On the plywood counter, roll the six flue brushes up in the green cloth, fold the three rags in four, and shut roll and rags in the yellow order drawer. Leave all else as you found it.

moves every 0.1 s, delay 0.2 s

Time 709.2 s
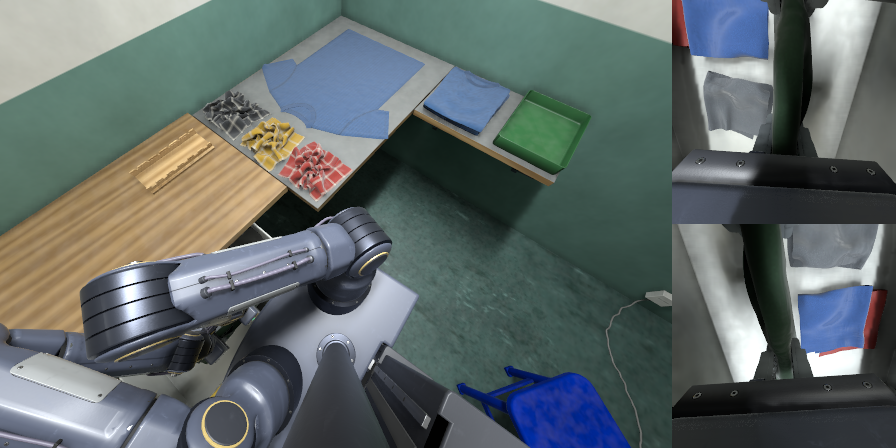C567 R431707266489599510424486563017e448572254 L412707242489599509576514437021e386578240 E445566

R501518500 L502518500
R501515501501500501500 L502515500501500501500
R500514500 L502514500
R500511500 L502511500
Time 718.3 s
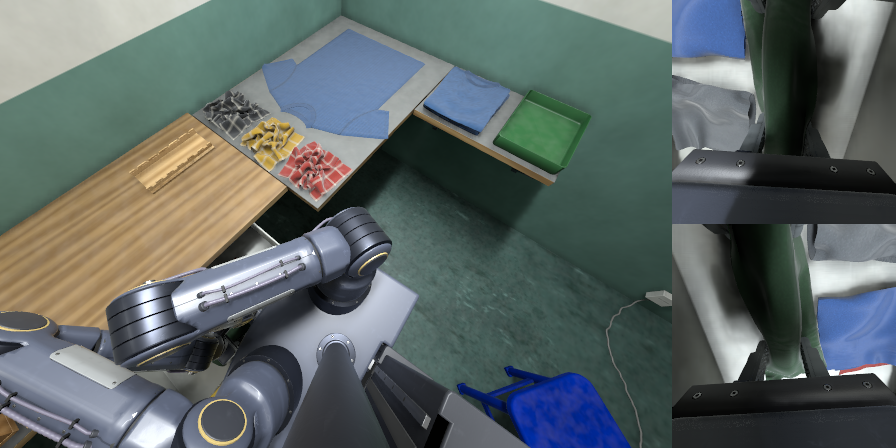C567 R433720264491599508424488564040e443584253 L414720240491599507576511437040e382593242 E445566

R503498498497500497500 L504498498497500497500
R504498498497500496500 L504498497497500496500
R504499497496500496500 L504499497496500496500e503494504
R505498496496500495500 L505498496496500495500
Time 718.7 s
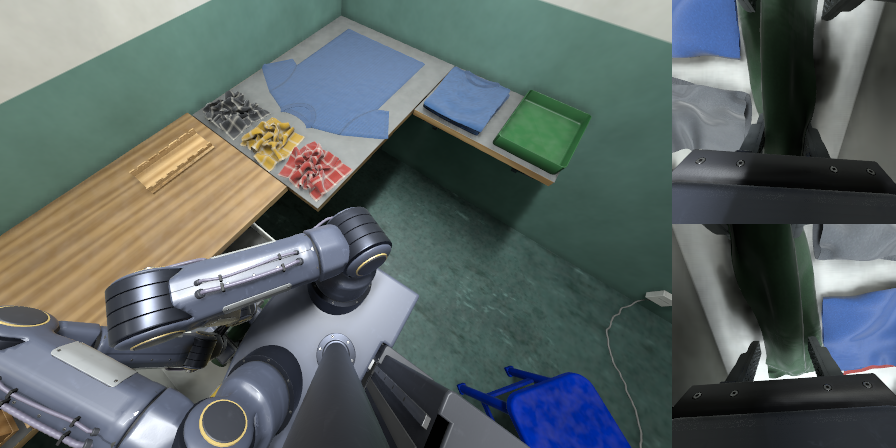C567 R434719264496600504423494564060e441583259 L415719239496600504577505436040e383591243 E445566

R506498496495501495500 L506497496495500495500
R506497496495500494500 L506497496495500494500
R507497496494500493500 L507497496494501493500
R507496494493500493500 L507496495494500493500
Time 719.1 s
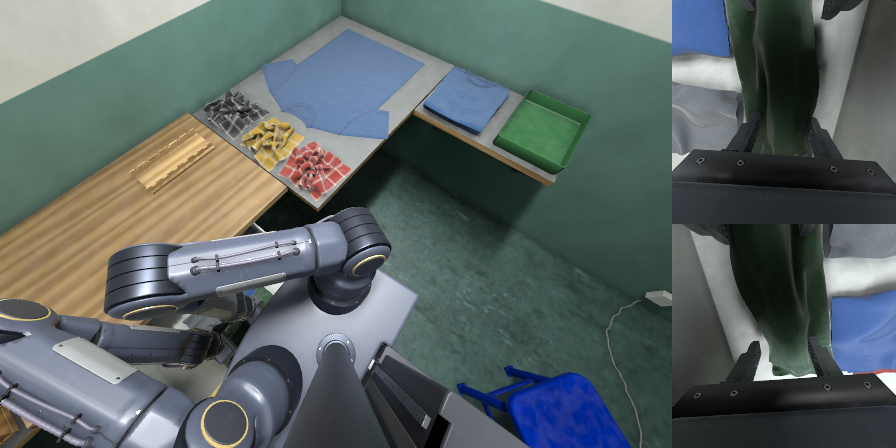C567 R436719262504600497423505564060e438582268 L417719237504600497577495436060e386588246 E445566

R508496494493500492500 L508496495493500492500
R508496494493500492500 L508496494493500492500
R507495495493500492500 L508494494493500492500
R506491496494500493500 L506491495494500493500
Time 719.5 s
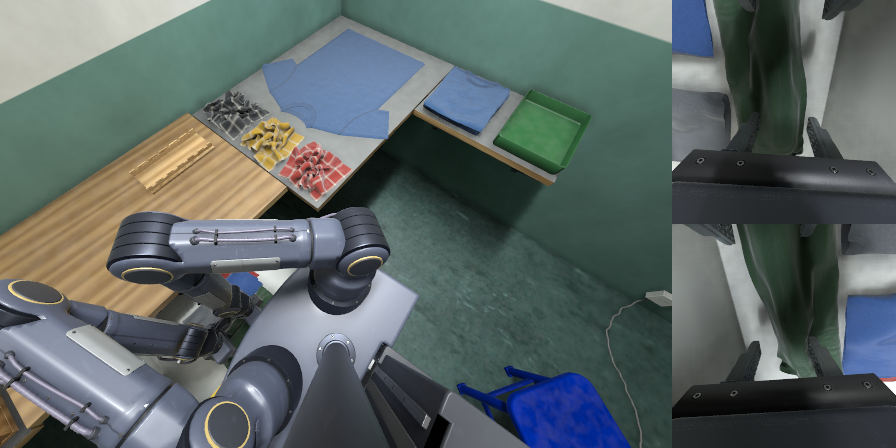C567 R439717259515598488425519563060e435583280 L420717235515598488575481437060e391585253 E445566

R504486497496500495500 L505486497495500495500
R502481499 L502482499
R499478501 L499478501
R497477503500500501500 L496477503501500501500
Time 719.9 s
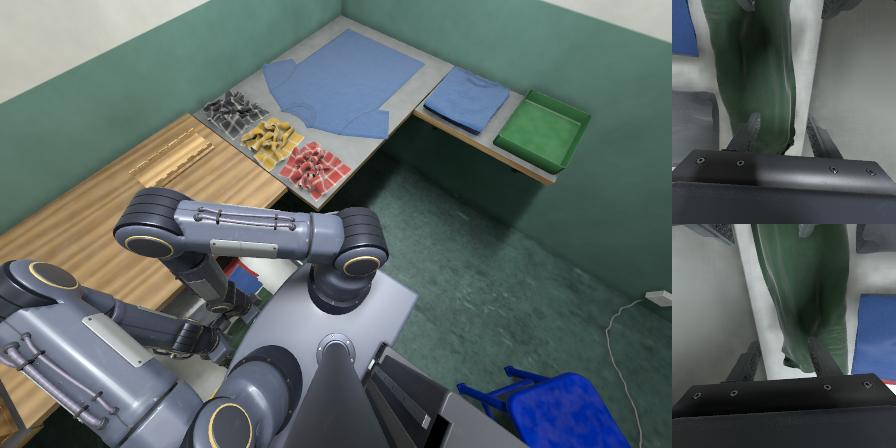C567 R440712258522596482427529562060e435580288 L422712234522596481574471439060e397580258 E445566

R495477505501500502500 L494477505502500502500
R493477507503500503500 L493477507502500503500
R492479508503500503500 L492479508503500503500
R492481508503500503500 L492480507503500503500
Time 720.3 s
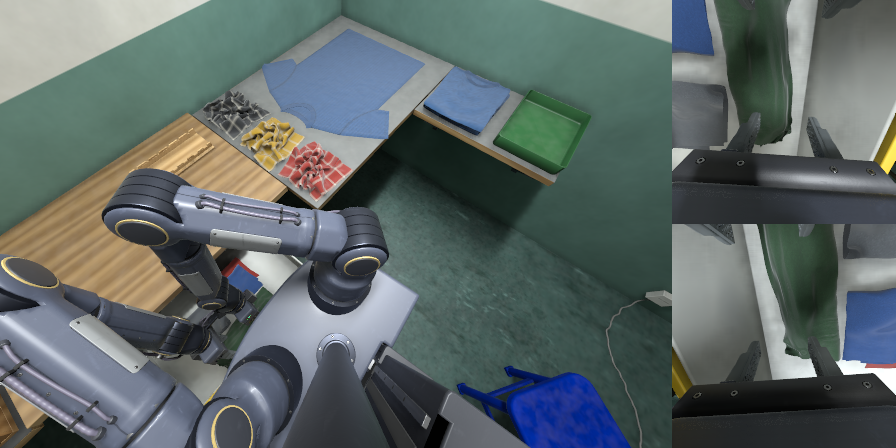C567 R438703260520597484426526562060e439571289 L419703236520597483574474438060e402569256 E445566

R492482507503500503500 L492482507503500504500
R492482506503500504500 L493482507503500504500
R493483506503500503500 L493484506502500503500
R495486506502500503500 L494486505502500502500
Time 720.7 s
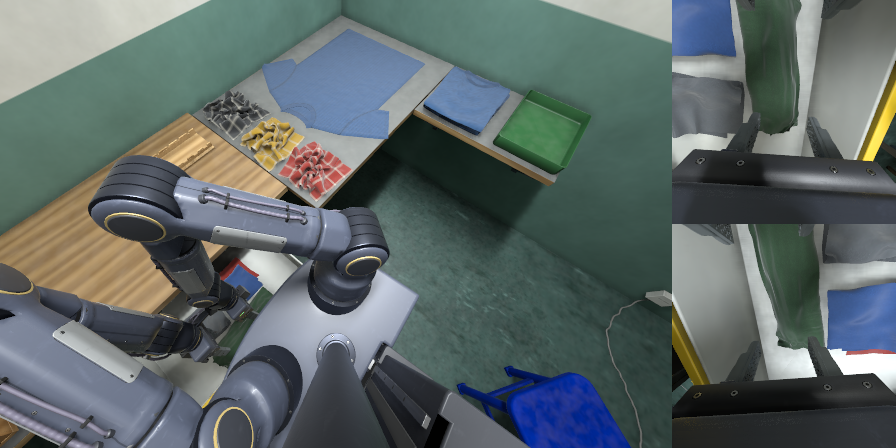C567 R434695263515598488425519563060e443563288 L415695239515598488575481437060e406559252 E445566

R495487505502500502500e508488495 L495487505502500502500
R496489504502500502500 L496488504502500502500
R496490503502500502500 L496490504501500502500
R498494502 L498494502
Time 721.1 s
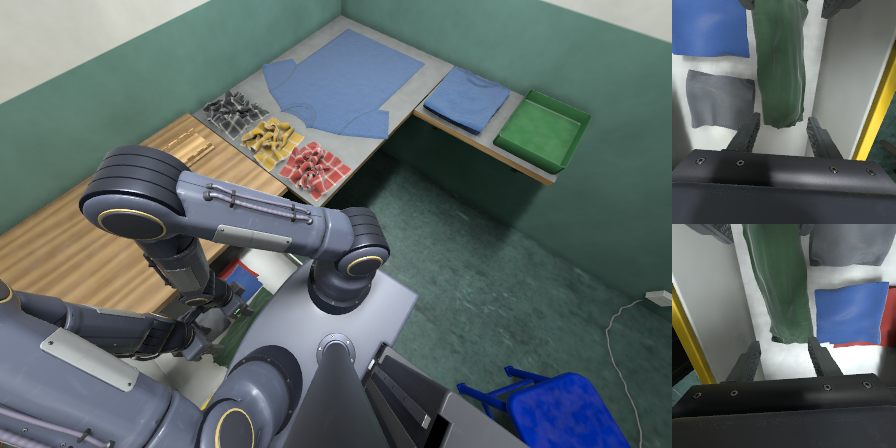C567 R431690265512599491424515564060e447558286 L413689241512599491576485437060e410553250 E445566

hold
hold
hold
R501495501 L501497501501500502493
R501490503 L500493503502500503500
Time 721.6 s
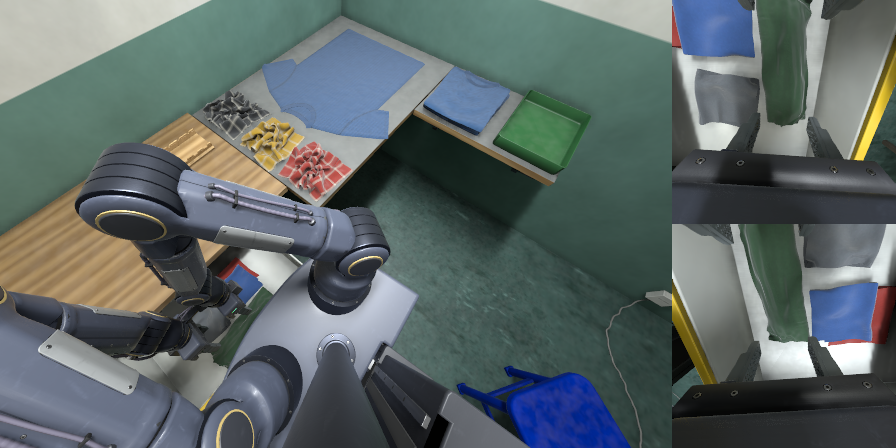C567 R431688266511599492424514564060e448557286 L412688241511599491576486437060e411552250 E445566

R501484505 L499489504503500504500
R502479507 L497486505504500505500
R503474510 L498482508506500506500
R506471515 L498481510507500508493
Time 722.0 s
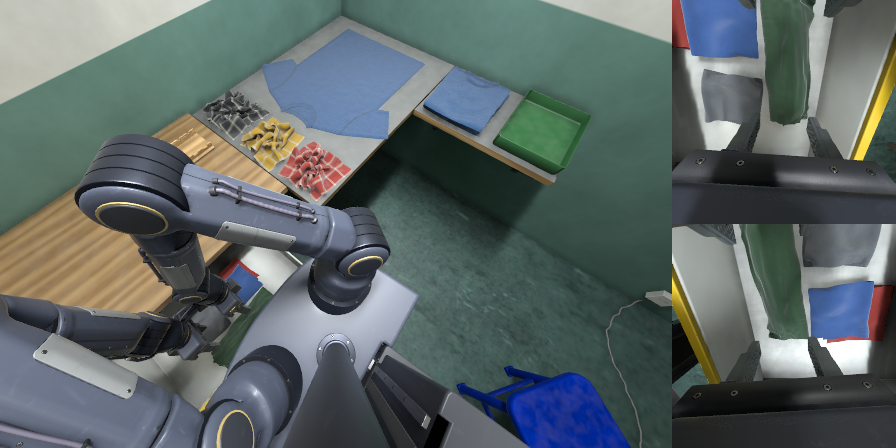C567 R431683267511599491424514564060e452552288 L411685243507600494577491436058e414548247 E445566

R511473521501500501500 L499485509506500507500
R516479527502500502500 L500491507504500505493
R518484531502500502500 L500494506503500504500
R520486532502500502500 L501495505503499504493
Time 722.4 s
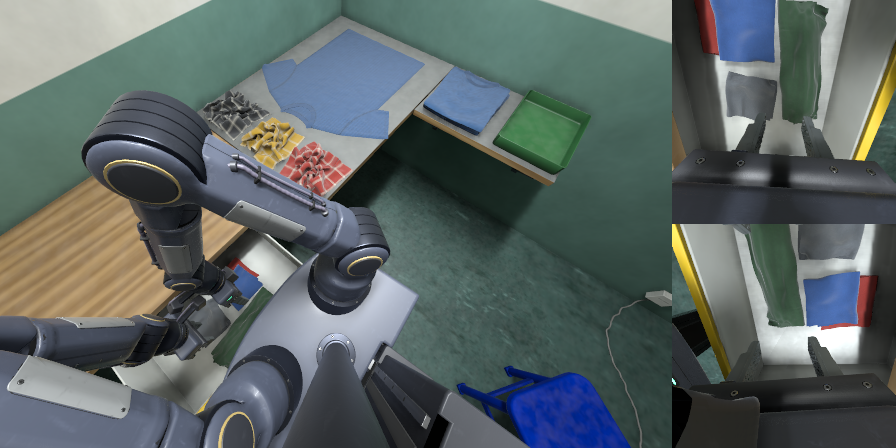C567 R434672274510599492424512564060e461543295 L410678246497600503577504436040e418542241 E445566

R521487532502500502500 L502495505504499504500
R521488531502500502500 L502496506504500504500
R521488532502500502500 L502496505503500504500
R521489532502500502500 L501497506503500504500
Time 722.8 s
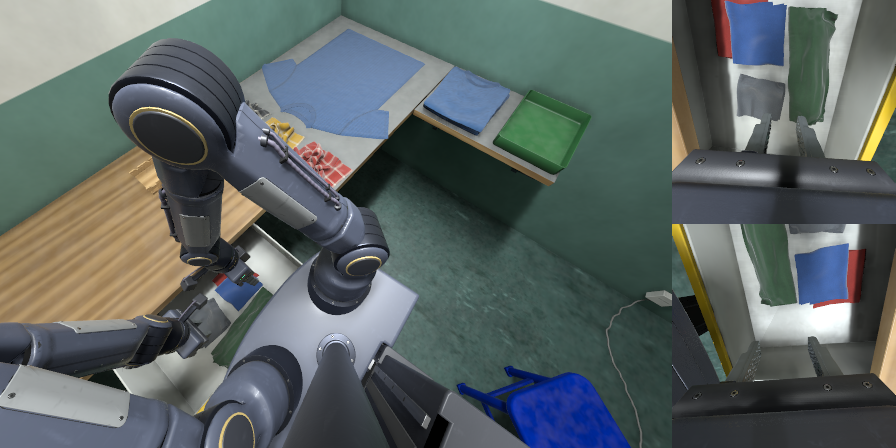C567 R441667288506600495424508564060e471537302 L410676249491599508577512437032e419540239 E445566

R521488532502500502500 L501496506503500504500
R521488531502501502500 L502496505503500504500e498499496
R519489529502501502500 L502497505503500504500e497500495
R518490527502500502500 L501497505503500503500e498500497
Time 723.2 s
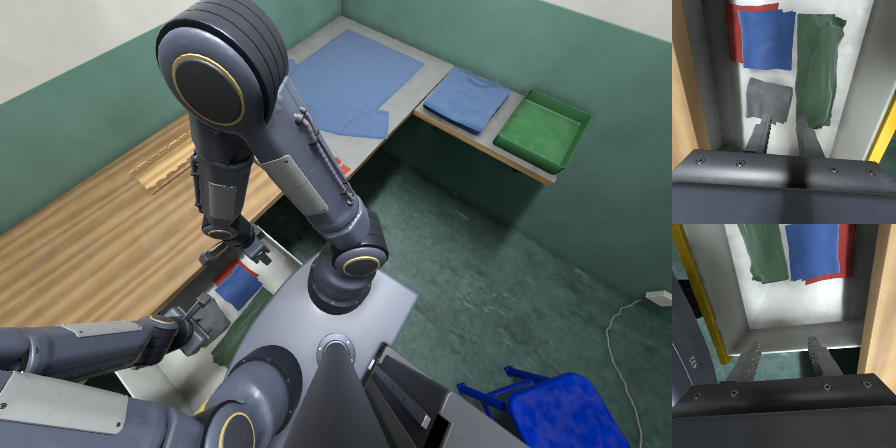C567 R450662301503600497424504564060e483532309 L410675251486598512576518438032e420539238 E445566

R515492522502500501500 L501498504502500502500e500500499
R512493518502500501500 L502498503502500502500
R508495513 L502499501501500502500
R506496509 L501498501
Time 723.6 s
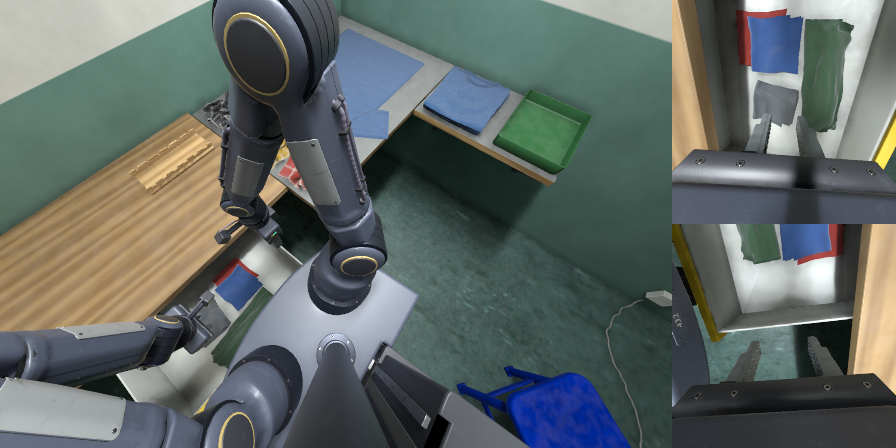C567 R456658312501600499424501565060e493530313 L411674253481597515575524439032e419539237 E445566

R504498504 L500499500501500501500
L500499500
hold
hold
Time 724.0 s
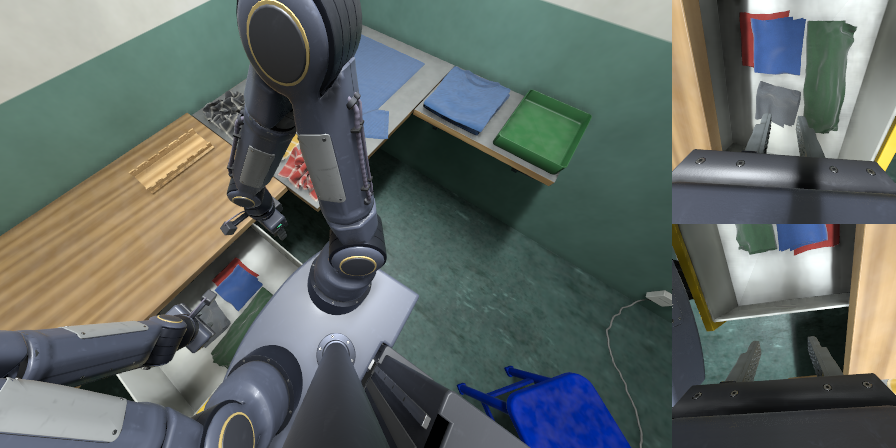C567 R458657316500600500424500565060e496529314 L411674253480597516575526439032e419539237 E445566

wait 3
R500499498 L500500499
hold
hold
L501500500
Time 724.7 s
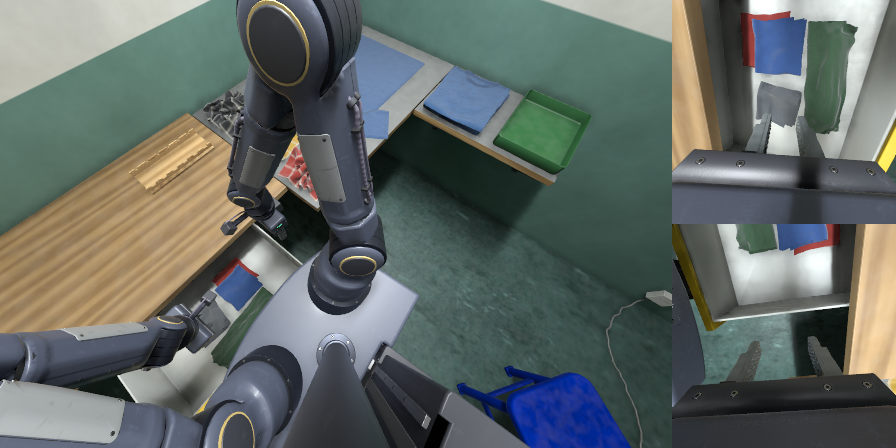C567 R458657315500600500424500565060e496529314 L411674253480597516575526439032e419539237 E445566

hold
B497500500
B488500500
B474500500
B461500500
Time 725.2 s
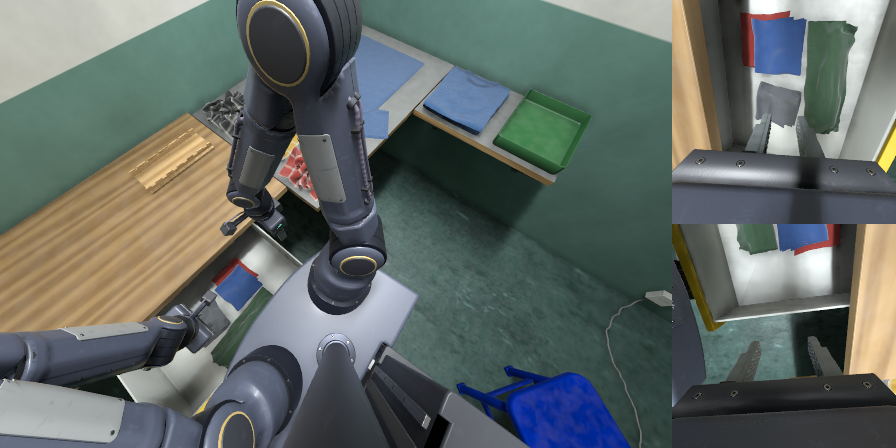C567 R458657315501600500424500565060e497529313 L411674253480597516575526439032e420540236 E445566

B450500500
B443500500
B437500500
B435500500
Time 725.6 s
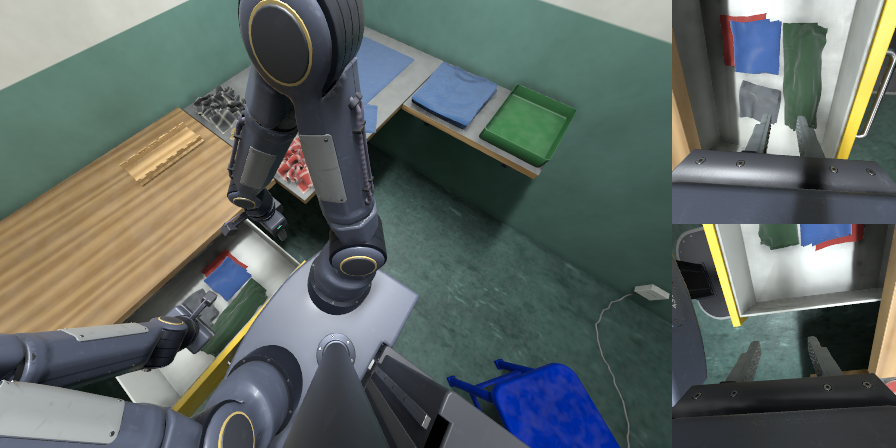C567 R458657315500600500424500565060e497529314 L411674253480596516575526439032e419539236 E445566

B437500500
B442500500
B451500500
B460500500
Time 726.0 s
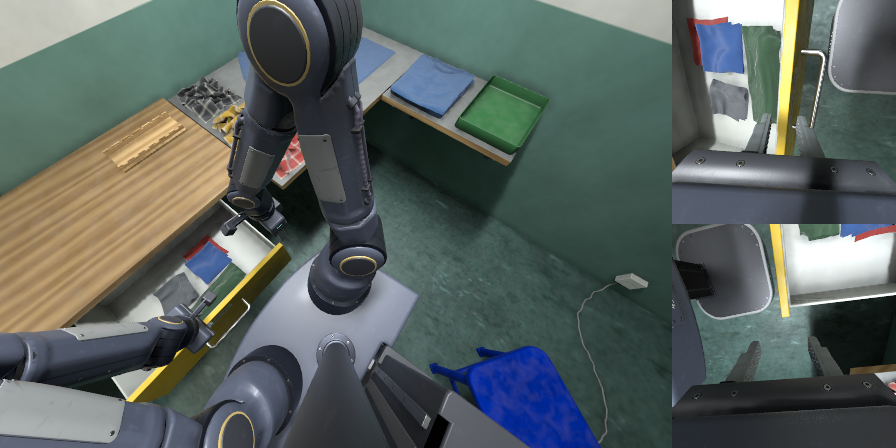C567 R458656316500600500424500565060e495529314 L410674254479596517575526439032e418540237 E445566

B473500500
R499501501500500500500 B485500500
hold
R499500501
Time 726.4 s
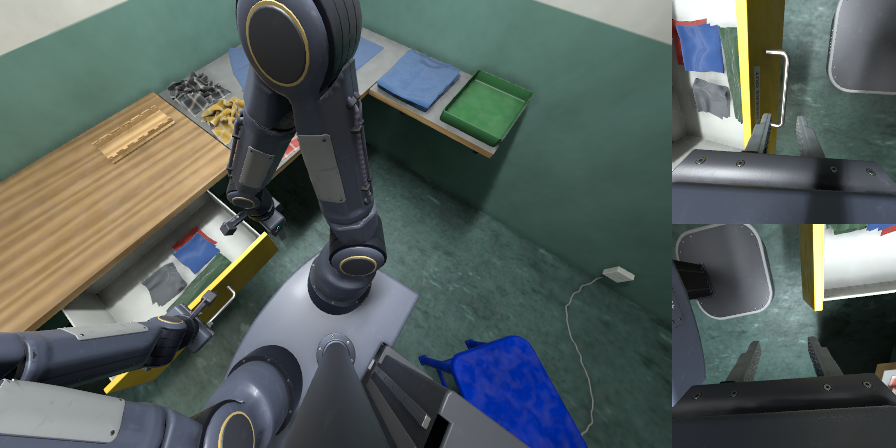C567 R457657316500600500424500565060e495529315 L410674254479596517575527439032e417540237 E445566

hold
hold
hold
hold
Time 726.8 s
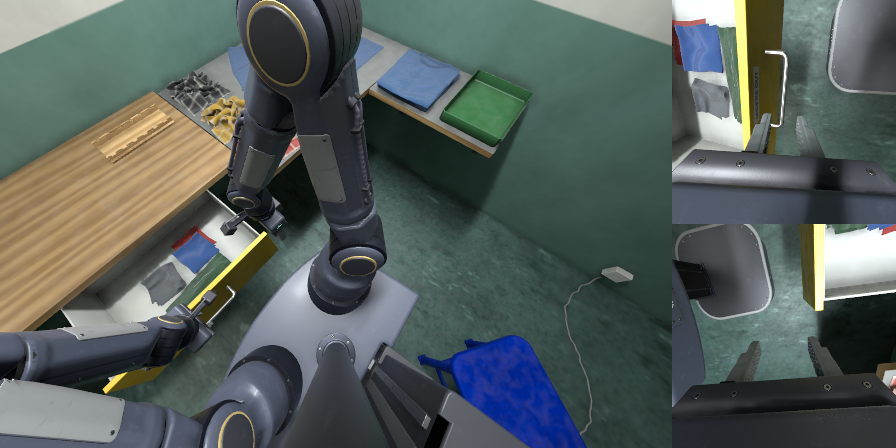C567 R458657315500600500424500565060e496529314 L411674254480597516575526439032e419540237 E445566

hold
L500504500
L499509501
L497513502
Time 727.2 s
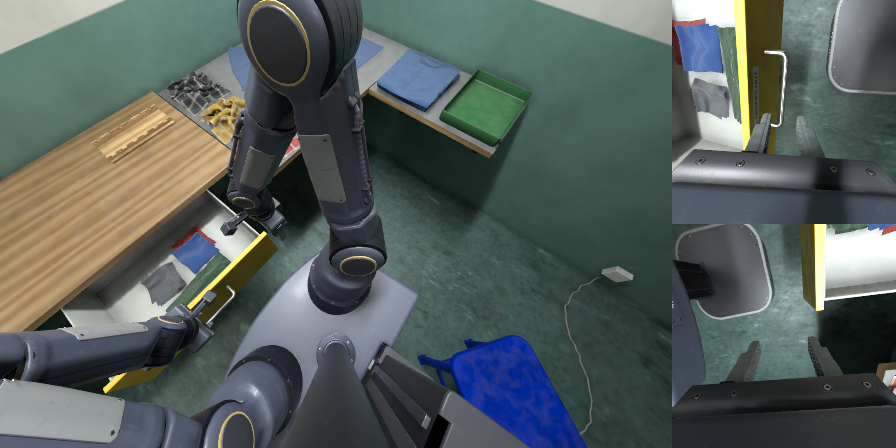C567 R458657315500600500424500565060e496529314 L411675254479596516575526439032e418540237 E445566

L496516503
L496521503
L495525504
L495528505
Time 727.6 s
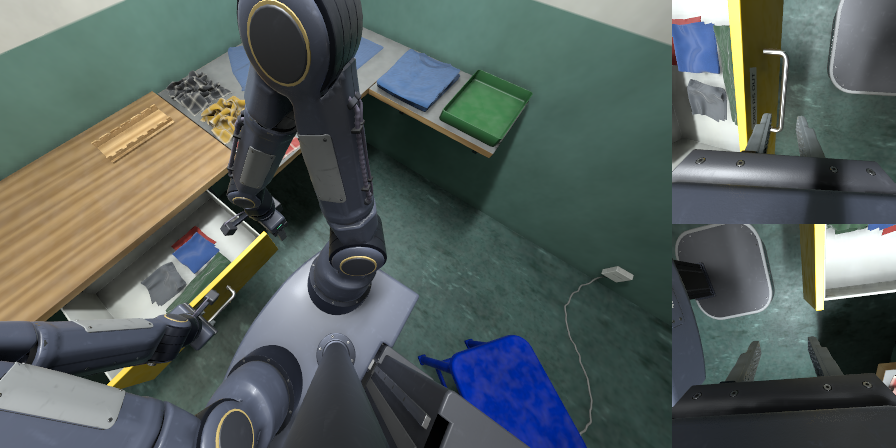C567 R458657315500600500424500565060e496529314 L409682255480597516575526439032e410548242 E445566

L494530505500499500500
L494530505
L494528505e480532508
L495526504e482529506
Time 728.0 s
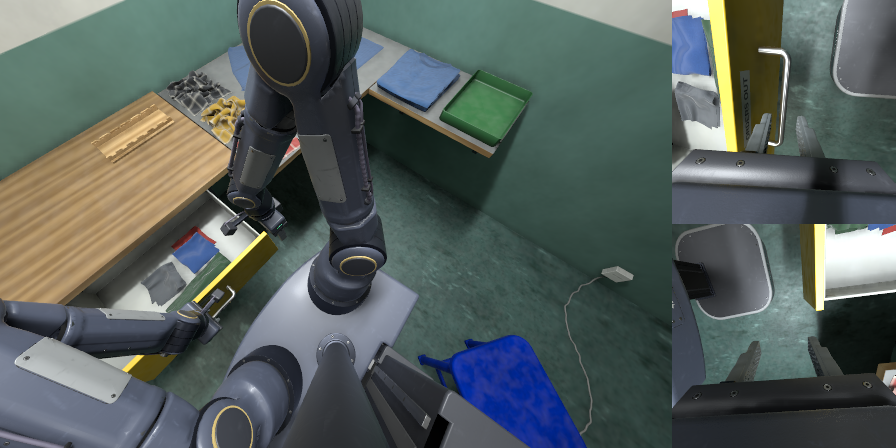C567 R458657315500600500424500565060e496529314 L406694257480597516575526439032e401561248 E445566

L496522503
L497518503
L498513502
L498509501
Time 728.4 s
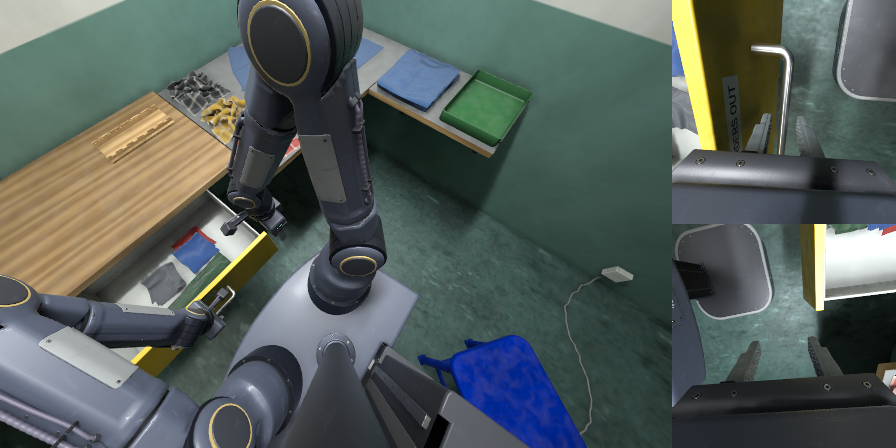C567 R458657315500600500424500565060e496529314 L404704259480597516575526439032e395572251 E445566

L499506501
hold
hold
hold
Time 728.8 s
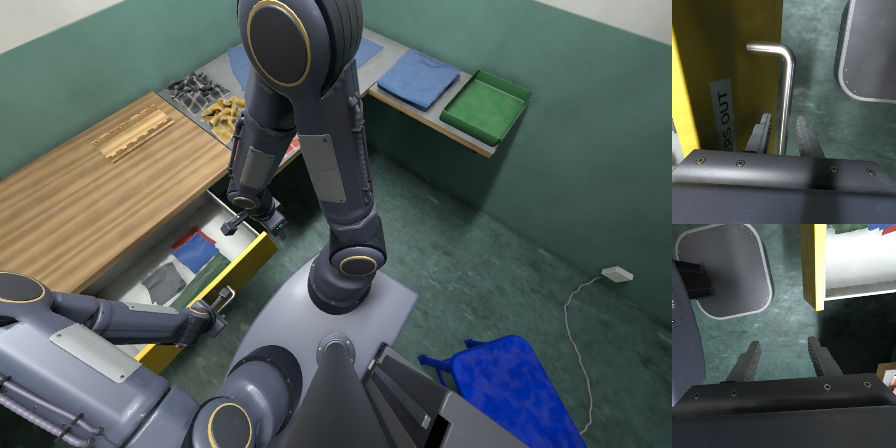C567 R458657315500600500424500565060e496529314 L404707260480597516575526439032e394575252 E445566

L501499499500500500494
hold
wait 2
L500500499500500500494
hold
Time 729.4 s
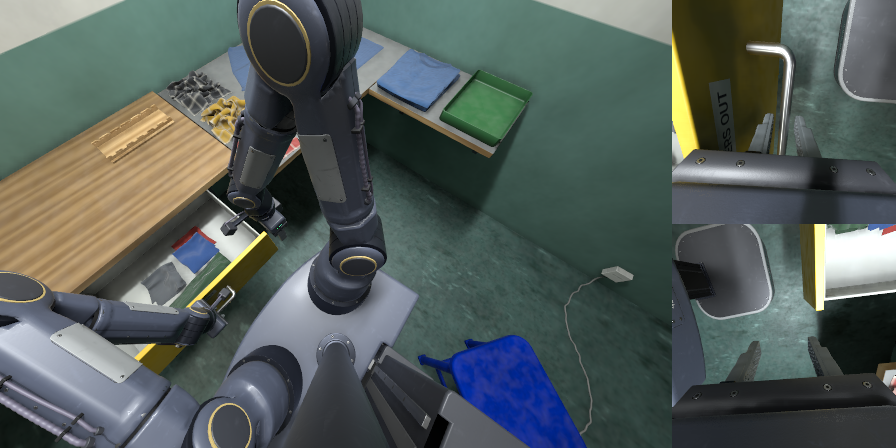C567 R458657315500600500424500565060e496529314 L404707259480597516575526439026e394575252 E445566

L500499500500500500494
L501499500
L501499500500500500495
hold
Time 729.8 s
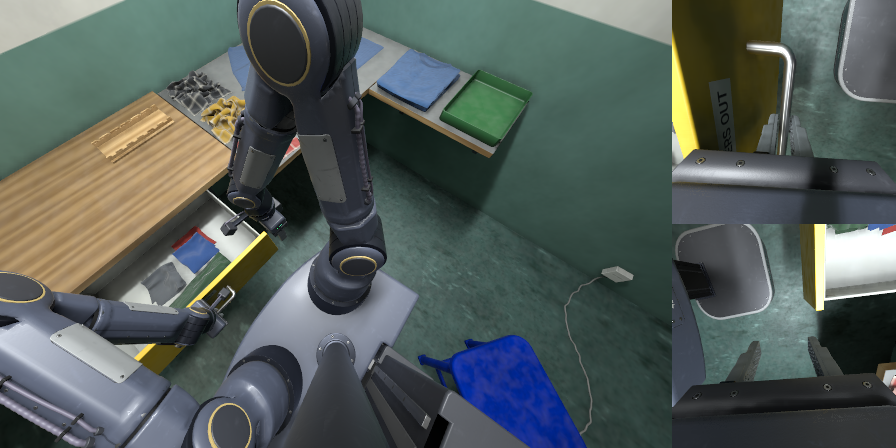C567 R458657315500600500424500565060e496529314 L404707260480597516575526439015e394575252 E445566

L501500499500500500496
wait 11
L499500500
L498500502
L495500504501501501500
L493500506
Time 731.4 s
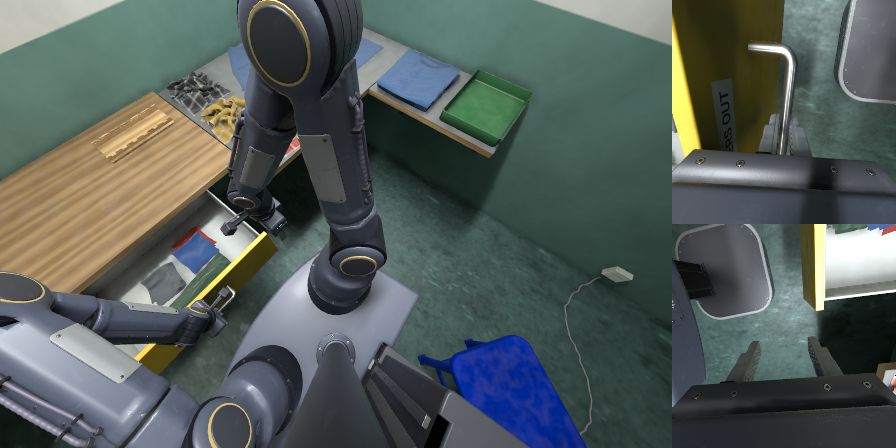C567 R458657315500600500424500565060e496529314 L403707260480597516576526440012e394575252 E445566

L491500507
L490500508501501502500
L488500510502501502500
L487500511502501502500
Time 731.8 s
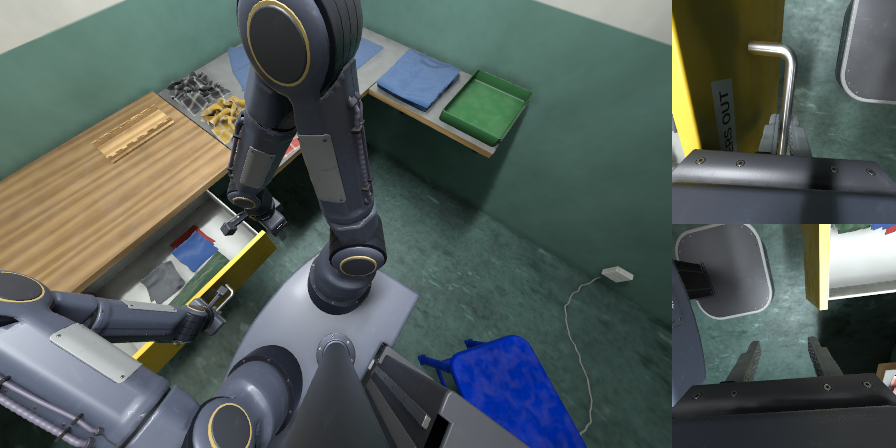C567 R458657315500600500424500565060e496529314 L401707262480597516576526440012e395574252 E445566

L486500512502501502500
L484500513502501502500
L483500514502501503500
L482500515502501503500
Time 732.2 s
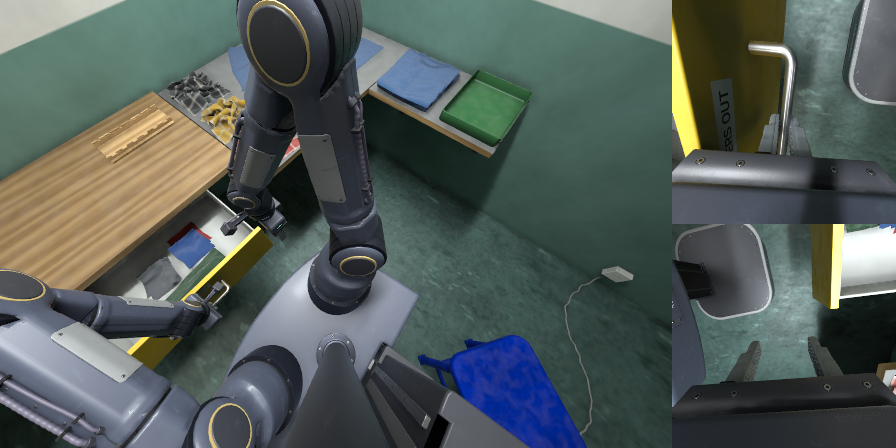C567 R458657315500600500424500565060e496529314 L396707265478596518575529441012e395574253 E445566

L481500516502501503500
L481500516502501503500
L481500516503501503500e497503498
L482499516503501503500e496503497
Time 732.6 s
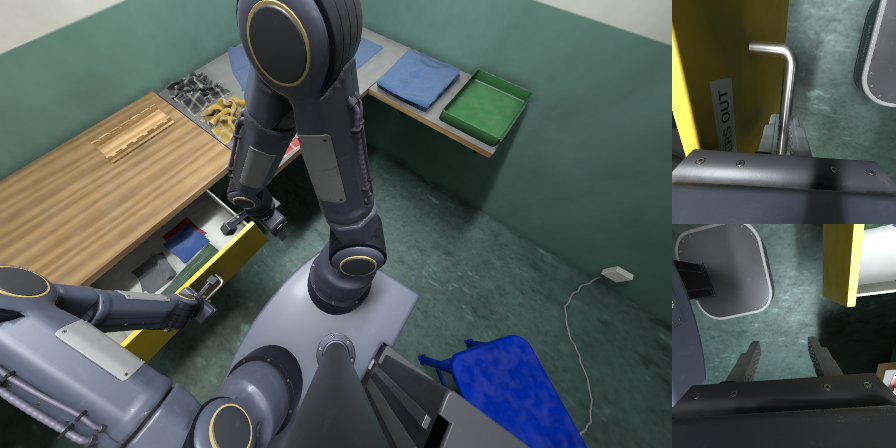C567 R458657315500600500424500565060e496529314 L389707271474595520574532441012e397574254 E445566

L481499516503501503500
L481499516503501503500
L481499516503501503500
L482499515502501503500
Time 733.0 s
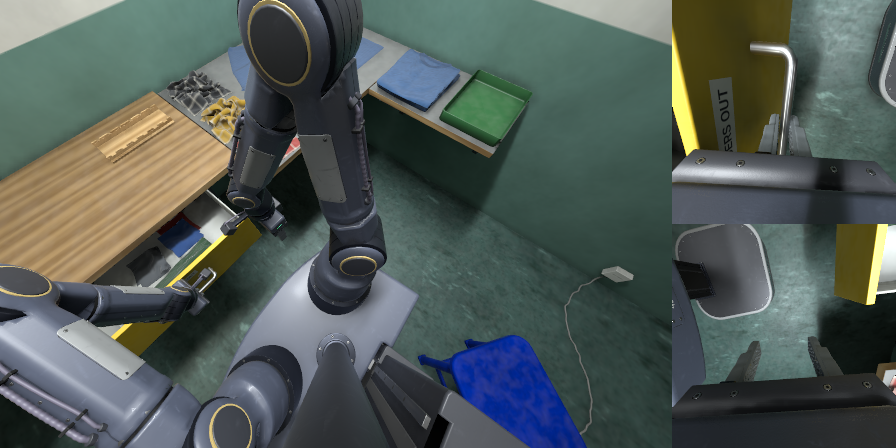C567 R458657315500600500424500565060e496529314 L381707277471593523573537442012e396575254 E445566

L482499516503501504500
L482499516503501504500
L482499516504501504500
L482499516504501505500
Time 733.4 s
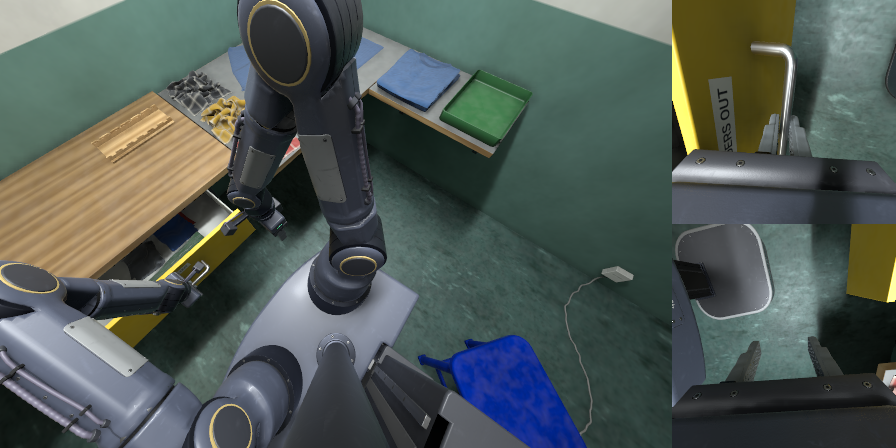C567 R458657315500600500424500565060e496529314 L373707284467591526571542444012e396577255 E445566

L482499515504501505500
L482499515503501504500
L482499515503501504500
L482499516504501505500
